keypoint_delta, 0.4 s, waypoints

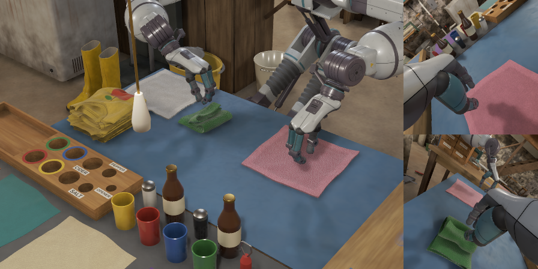R -22 911 1604, 18 97 -17, 73 -25 -63, 14, tips 21 41 153, 30 75 155, 6 76 155. L 256 918 1296, 2 100 2, 75 -2 66, 28, tips 22 -34 154, 30 -82 155, 6 -82 154. Base. Camera 1805, -2 55 84, 100 3 0

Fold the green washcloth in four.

R544503456477500522462514535t500503500i500496500m500496499 L500500500497500497503500503t500500500i500500500m500500500 B500500500
